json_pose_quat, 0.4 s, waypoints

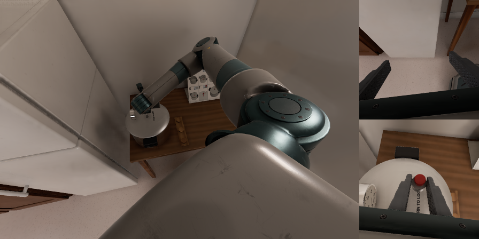R 605 -291 1017, 52 -38 -76, -60 -80 0, 31. L 315 374 920, 61 -27 -75, -40 -92 0, 128. Base. Head -44 56. Camera 104 -50 1634, 40 -39 -83, -70 -71 0
{"right": {"position": [0.605, -0.291, 1.017], "rotation": [0.107, 0.891, -0.297, 0.326], "gripper": 0.031}, "left": {"position": [0.315, 0.374, 0.920], "rotation": [0.072, 0.914, -0.192, 0.349], "gripper": 0.128}, "base": [0.000, 0.000, 0.000], "head": [-0.775, 0.974]}

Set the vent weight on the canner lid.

{"right": {"position": [0.611, -0.252, 1.016], "rotation": [0.094, 0.899, -0.272, 0.330], "gripper": 0.000}, "left": {"rotation": [0.072, 0.914, -0.192, 0.350]}}
